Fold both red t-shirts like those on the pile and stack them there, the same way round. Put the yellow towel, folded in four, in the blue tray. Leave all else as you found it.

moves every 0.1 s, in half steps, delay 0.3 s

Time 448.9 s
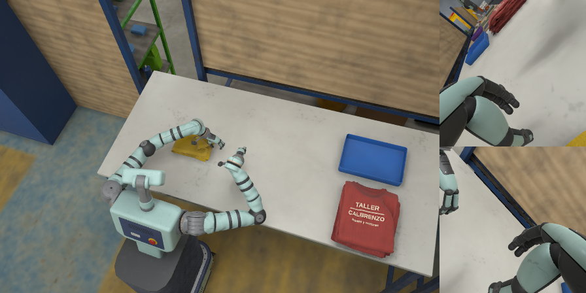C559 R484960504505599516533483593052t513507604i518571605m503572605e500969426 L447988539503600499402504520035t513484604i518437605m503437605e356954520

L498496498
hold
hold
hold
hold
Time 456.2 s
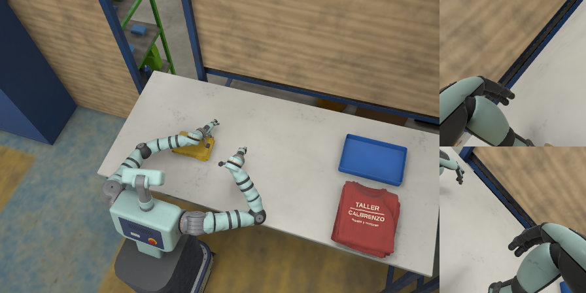C559 R484960504506599516533483593052t513507604i518571605m503572605e500969426 L444992571522591534450541423075t512505605i518417606m503417606e347965523

hold
hold
hold
L494482494500498500500t501498501
L489466489498498502500t501493501i500504501m501502500
L481454485494498504500t500499500i499500500m501500500
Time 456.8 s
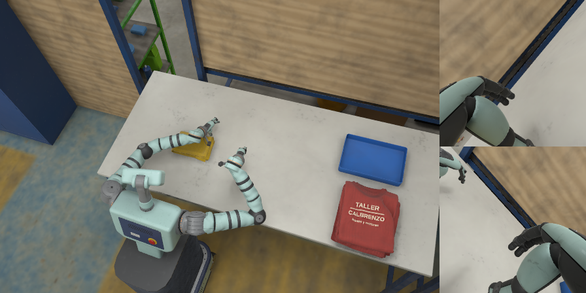C559 R484960504506599516533483593052t513507604i518571605m503572605e500969426 L444992573521591534452540422075t512505605i518417606m503417606e350964522

L473450480492496504500t500495501i500503501m500501500
L467458478494494504500t500503499i500499499m500501500e483480511
L465470476494494504500t500501500i500499500m500501500
L459478474494494504500t500496500i500502500m500502500
L454482471494492504500t500499499i500502499
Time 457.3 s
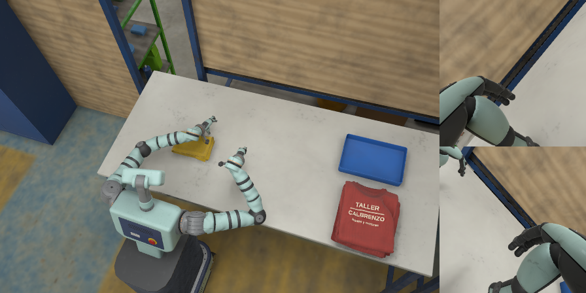C559 R484960504506599516533483593052t513507604i518571605m503572605e500969426 L440982569518593531453536419070t513501606i518419606m504418606e346960524

L448484471494492504500t500499500i500501500m500501500
L442486471494492502500t500495500i500503500m500503499
L436488468494492502500t500500499i500501500m500502500
L430490468492492504500t500497500i500502500m500501500
L424492467492492504500t500502499i500498499m500501500e447498509
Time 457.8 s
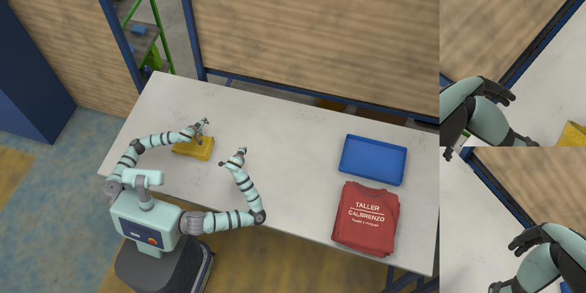C559 R484960504506599516533483593052t513507604i518571605m503572605e500969426 L427977562514595527457530415067t513500605i518420606m504420606e337960528

L420492465494492504500t500499500i500499500
L414494463494492504500t500494500i500503500m500503500
L412496463494492504500t499500500i500501500m500501500
L428498470494494504500t500496500i500503500m500502500
L447498479494494504500t500503500i500500499m499500500
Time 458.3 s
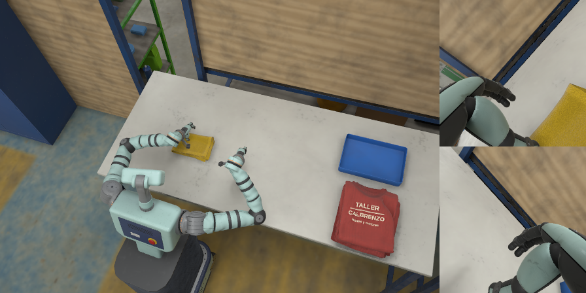C559 R484960504506599516533483593052t513507604i518571605m503572605e500969426 L410976554511597523463526411064t513498605i518421606m504422605e324961530

L473498488m499500500
Lm500499500
L498496498
L498496498500500500500m501500500
hold
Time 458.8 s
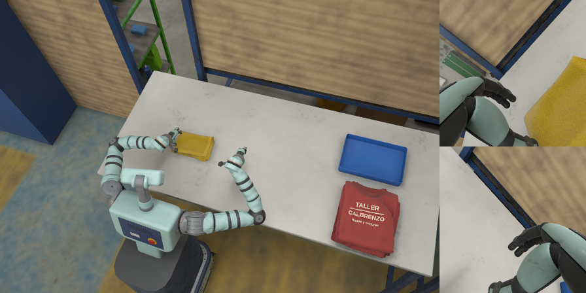C559 R484960504506599516533483593052t513507604i518571605m503572605e500969426 L393975547507598520467521408060t513496605i518424605m503424605e312959530

R492498504
R477506517502498502500
R454514535502498506500 L498498500
R431522552500496506500e489494549
R412528561500494506500e487486559
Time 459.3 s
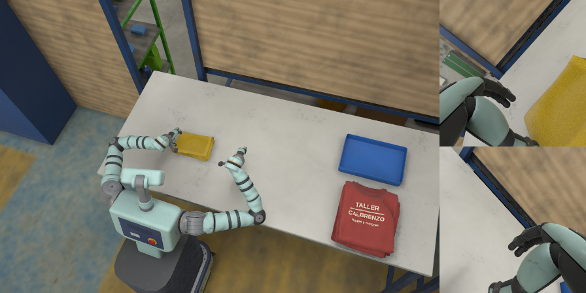C559 R483960504506599516533483593052t513507604i518571605m503572605e500969426 L393975547507598520467521408061t513497605i518423605m504423605e312959530

R394534564502492506500e480486569
R380538561502490504500e474482575
R375540553502490502500e470474574
R379542543502490498500e468470572
R390544532504488496500e468468564
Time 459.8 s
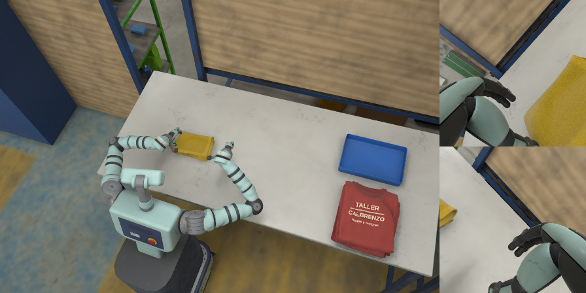C559 R460969521500599516529485594052t513507604i518571605m503572605e495965444 L393976547507598520467521408061t513497605i518423605m504424605e312959530

R409540521504490496500e471468552
R429534512502492494500e474470541
R448526505502492494500e478476531
R470516500e487484517
R486506499500498500500e496496508
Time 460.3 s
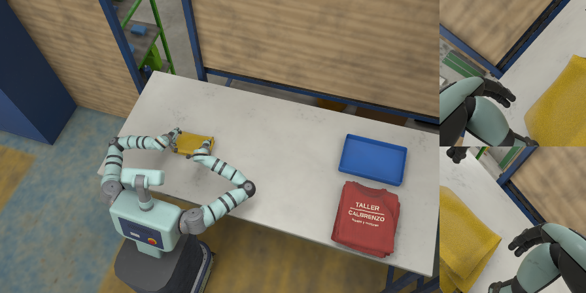C559 R433980530501598518521482596052t513507604i518571605m503572605e488957458 L393976547507598520467521408061t513497605i518423605m504424605e312959530

Re498500502
R500498498
hold
hold
hold
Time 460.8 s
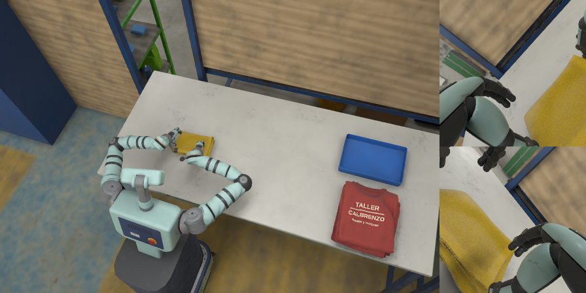C559 R426985531503598519517481597052t513507604i518571605m503572605e485953463 L393975547507598520467521408061t513497605i518423605m504424605e312959530

hold
R502498498
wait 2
L496500496500502500500
R498502498t500498500i500502500m500502500 L492514494500506500500
R496506498 L486530491500512500500
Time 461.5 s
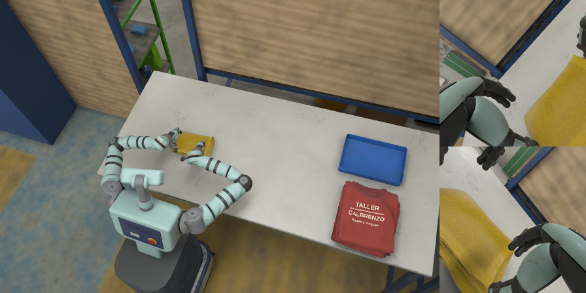C559 R426985531503598519517481597052t513507604i518571605m503572605e485953463 L393975547507598520467521408061t513497605i518423605m504424605e312959530

R494508500t500497500i500503500m500503500 L483536489498514500500
R494508500 L483538489498516500500
R496508500t500497500i500503500m500503500 L483538489500516502500
R496508500 L485534489500514502500
L490520491
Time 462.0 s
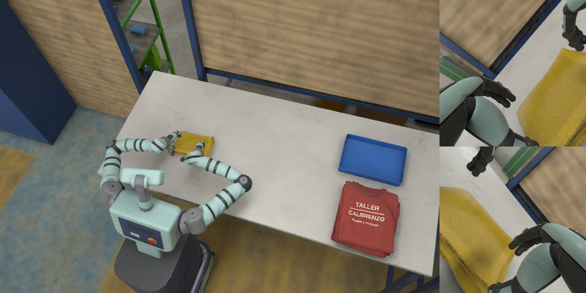C559 R425987532503598519517481597057t513505604i518574605m503574605e485955463 L390984545509598518457520412061t513497605i518423605m504424605e305966528

hold
hold
hold
hold
R496518498 L498518498
R492538498 L496538498
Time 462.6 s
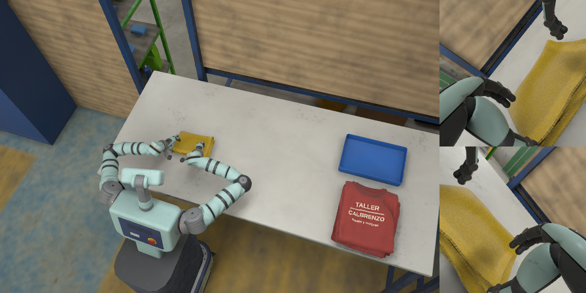C559 R425989532503598519517481597061t513503604i518576605m503576605e484956463 L388989544509598517451519415061t513497605i518423605m504424605e300970526

R492544500 L494544500
R492544500 L494544498
R490542497 L494544496500502500500
R492540498 L494538498
R496524498 L496522498500500500500
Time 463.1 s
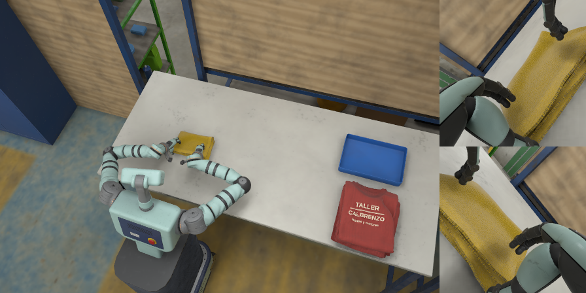C559 R424997532503598518517481597061t513503604i518576605m503576605e483961464 L387998544509598517451519415061t513497605i518423605m504424605e299974525

Li500500501
Ri499500500 Li500501501
Rt501498500 Lt500503500m499501500
Ri499499501
Rt501499501i500497501m501497501 Lt500501500i500502500m500502500
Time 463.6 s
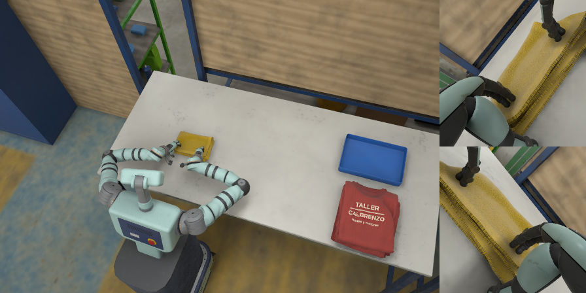C559 R422999532503598519517481597060t512504604i518577605m503577605e482966464 L386999543509598517451519415060t512496605i518423605m504423605e297979522

R500506500502500500500 L500506502t501498500i500501500m500501500
R500506502504500500500t501501500i500497500m501496500 L502506502502500498500t501493500i500504500m500503500
R500506502504500498500t501504500i500499500m500499500 L502506504t501487500i500508500m500505500
R502508504t501509500i500497500m500499500 L502506504504500498500t501487500i500507500
R502508504504500500500t502516500i500494500m500497500 L502506506t501484499i500509500m500506500
R502508506t501515500i500495500 L502504504504498498500t501490499m500506500
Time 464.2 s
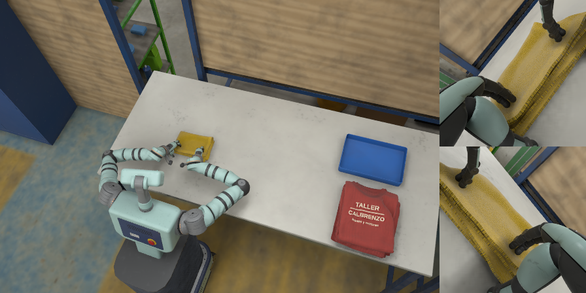C559 R422999532503598519517480597059t512503605i518575606m504575605e482966464 L386999544510598517451519415059t512496605i518425606m504424605e297979522

R502508506504500498500t502518499i500492500m500495499 L502504504t500506500i500501500m500503500
R502506504506500498500t501517498i500490499m500493499 L500502504502500498500i500500499m500503500
R502504502506500498500t501515497i500489499m500492499 L500502502502500498500t499511500
R500502502504500498500t500508499m500493500 L500502500504500498500i500501499m500504500
R500500500504500498500t500502500m500494500 L500502500t499509500i500501500
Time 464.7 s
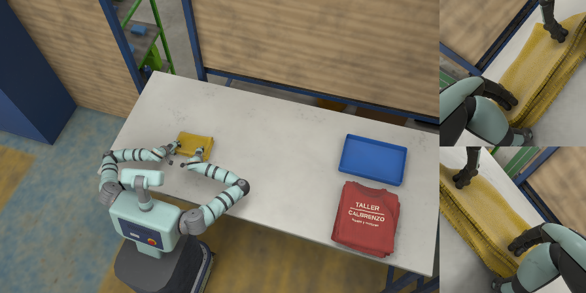C559 R422999534504597522517477596037t513519604i518568606m504570605e482967463 L387999545512597520452523416040t513484604i518432605m504430605e297980522

R500500498t500498501i500496500 L500504500502500500500t499504501i500503501m500503501
R500502500502500500500t500495501i500498500m500498500 L500504502504500498500t499497500m500501500
R500502502502500500500t499491501i499500500 Lt500489499i500506500m500502500
R500502502504500500500t499490501i500501500m500500501 L500506502504500498500t501482497i500510498m500504499
R500502502504500500500t500493501i500500501m500499501 L502504504504500498500t501483497i500511498m500505499
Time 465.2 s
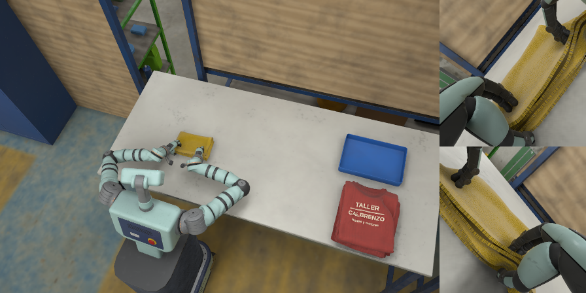C559 R423999535505596526517473595025t513525603i518563605m504564604e482968463 L387999546513597523452526416041t513487604i518434605m504434605e297980522

R502502500504500498500t500494501i500500501m500499501 L502502504504500498500t501487497i500510498m500506499
R502504500504500498500t500496501i500498500m500498500 L500500502504500498500i500508499m500506500
R500504502504500498500t500502500i500497499 L500500500504500498500t500497500m500505500
R502506502504500500500t500509498i500493498m500497499 L500502502504500496500t499497500i499506499m500505500
R502506504506500500500t501515497i500490498m500495499 L502502502506500496500t499499500
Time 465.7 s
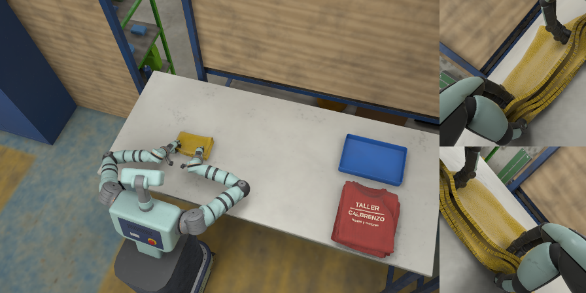C559 R423999535505595530516469594030t513520604i518562606m503563605e482969463 L388999547515595526452530417017t514470601i518442604m504438604e296981521

R502504504506500498500t501514497 L502500502506498496500t499498500m500504500
R500502502506500498500i499491498m500496499 L500500502506498496500t499499500i500503500
R500500500508500498500t500507498i499492498m500496499 L500500502506500496500t500497500i500504500
R500500500510500499500i499492498m500496500 L500500502506500496500t500493498i500506499m500504499
R500502500510500499500t500507498i500492498m500496500 L500502502508500496500t500491498i500507499m500504499
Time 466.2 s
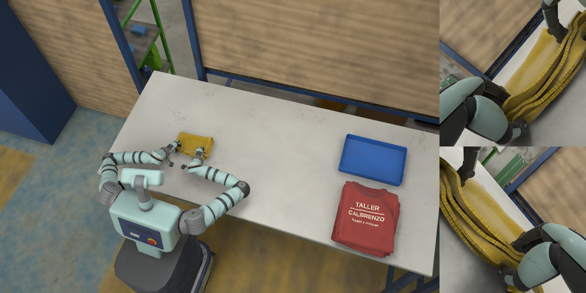C559 R423999537506593536516464592013t514531602i518556604m504558604e482971462 L388999547518593532454537419014t514470602i517445604m504442605e295983520

R502500500510500499500i500492498m500496500e500502498 L502502502510500497500t500490497i500508498m500505499
R502500502510500499500t501507498i500492498m500496499 L502500502510500495500
R500502502510500499500t501508498m500496499 L502502502510500495500t500491497i500508498m500505499
R500500502512500499500i500492498 L500502502510500495500
R502500502512500497500m500496499 L500500502510500493500t500491497i499508498
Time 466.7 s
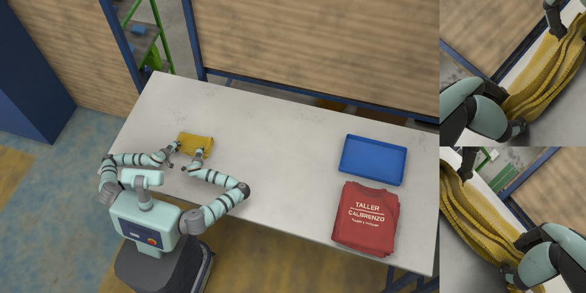C559 R423999537507589545515455588010t514532602i518554604m503556604e482973461 L389999548522589539455545423009t514468602i518447605m504445605e294985518

R502500502512500497500i499491498 L502502504510500493500i499509497m500505499
R500500502510500499500t500508497m500495499 L502502502508500496500t500490497
R500500500i499490497 L500500500504500498500
Lm500505498
Rt501509497 Li500510497
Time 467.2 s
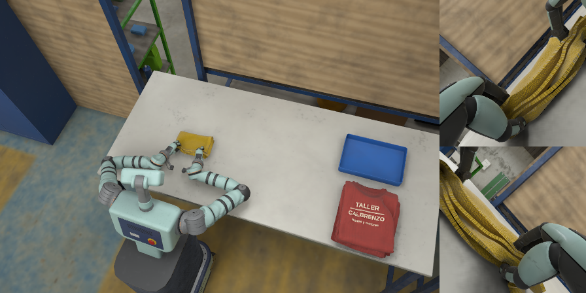C559 R423999538509584554514445583009t513533602i517554605m503555605e482976460 L389999549527584547458554427007t514467602i517448605m504446605e293988517

Lt501490496m500506498
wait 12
R502474500 L500474502e503484510
R502448502 L498448502e505472518
R502438504m500495498 L500438504e507470518
R504436508i500490497 L502436508e511470517
R507436514 L505436514e513468517
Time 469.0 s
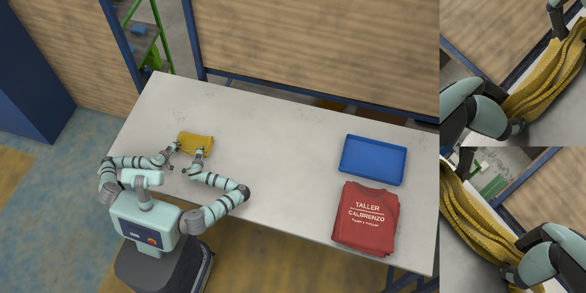C559 R423999538509584554514445582009t513533602i517554605m503555605e483973460 L389999549527584547458555428006t514466603i518448605m503447605e293985518

R507444518 L509444519e515470517
R503466512 L505466512e511482511
L502488504e504494504
R500496498
hold
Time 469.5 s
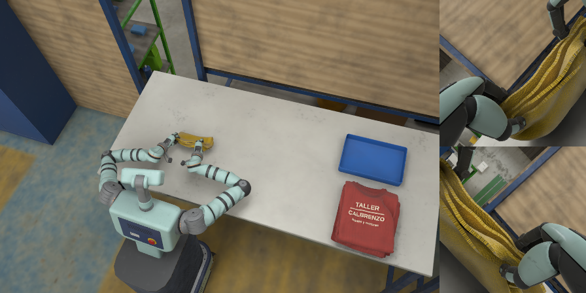C559 R425986542509584554514445582009t513533602i518554605m503555605e483966463 L390987553527584547458555428006t514466603i518448605m503447605e296978522

hold
R500496498
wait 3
R503478510 L503478510
R509456525 L509456525
R514436539e495456514 L514438539
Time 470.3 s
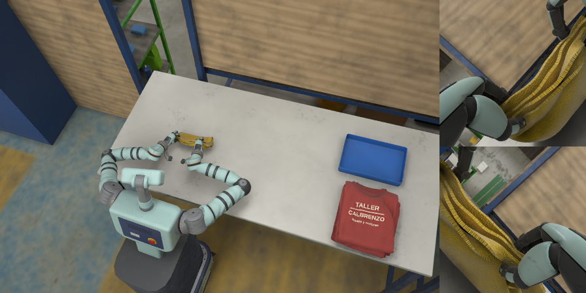C559 R425985543509584554514445582009t514533602i518554605m503554605e483965463 L391985554527584547458555428006t514466603i518448605m503447605e296978523

R519426549e491448518 L519426549
R521422555e487452519 L521422555
R523426559e483458521 L521424559
R522430561 L522428561i500510497
R524432564 L524432564
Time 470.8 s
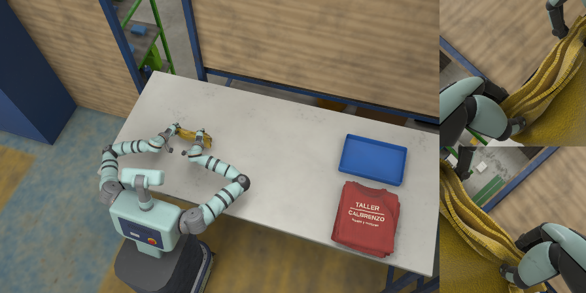C559 R428973551509584554514445583009t514533602i518554605m503554605e482956466 L394973562527584547458555427006t514466603i518448605m503447605e300970526

R524436568 L524438568
R526440572 L526440572t500489496m500505498
R526442574 L528442574
R526448574 L526448574
R521460559 L521460557i499510496
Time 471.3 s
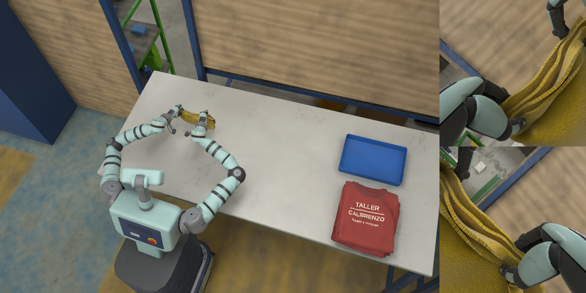C559 R435953572509584554514446583009t514532602i518554605m503554605e474944473 L401953583527584547458554427006t514467603i518449605m503447605e313955531

R514472539 L516472539
R507484516 L507486518
R502494502
hold
hold
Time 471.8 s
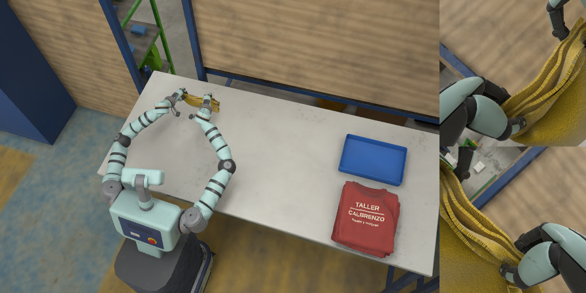C559 R441943588509584554514446583009t514532602i518554605m503554605e465939479 L407943599527584547458554427006t514467603i518449605m503448605e323948531

hold
L500496498
hold
R500498496
hold
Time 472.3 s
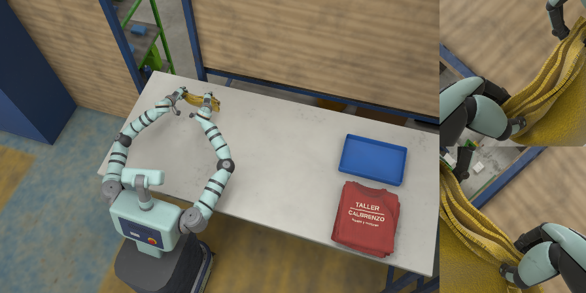C559 R441942588509584554514445582009t514532602i518554605m503554605e464939480 L407943599527584547458555428006t514467603i518449605m503448605e324948531

hold
hold
hold
hold
hold
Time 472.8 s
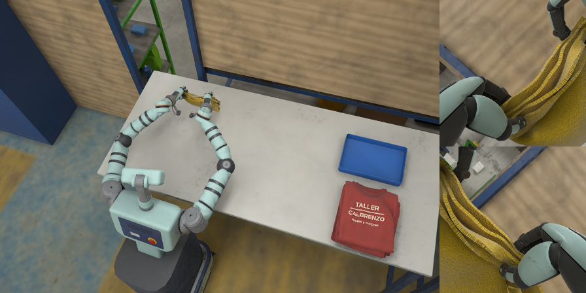C559 R442943588509584554514445582009t514532602i518554605m503554605e464939480 L407943600527584547458555428006t514467603i518449605m503448605e324948531

hold
hold
hold
B500499500
B500495500
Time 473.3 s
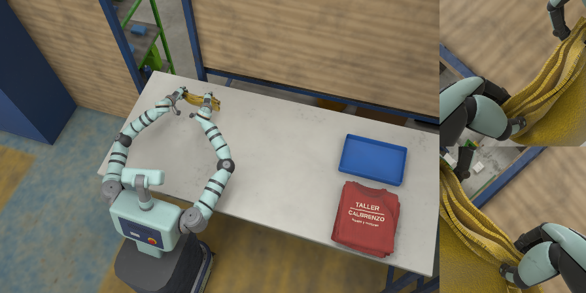C559 R442943589509584554514445582009t514532602i518554605m503554605e464939480 L407943600527584547458555428006t514467603i518449605m503448605e324948531

B500490500
B500485500
B500481500
B500476500
B500471500
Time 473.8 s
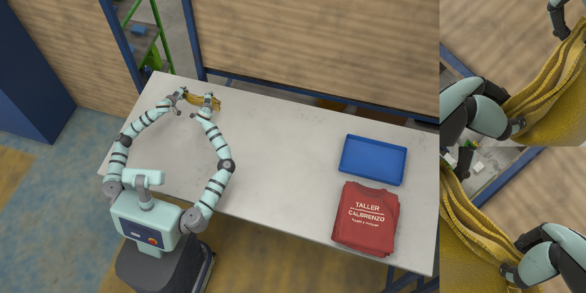C559 R444943588509584554514445583009t514532602i518554605m503554605e468939478 L409943599528584547458555428006t514467603i518449605m503448605e328948529

B500467500
B500463499
B500459499
B500455500
B501452500
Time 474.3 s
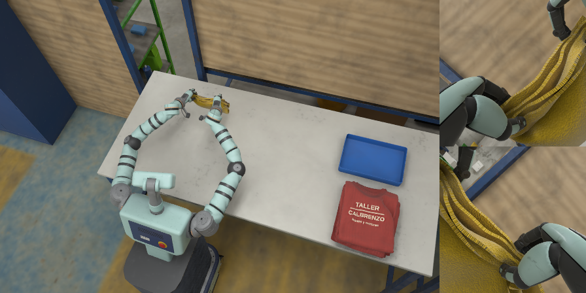C559 R459943582509584554514445582009t514532602i518554605m503554605e484939472 L424943593528584547458555428006t514467603i518449605m503448605e344948523

B501448500
B500444500
B500441500
B500439500
B500436499
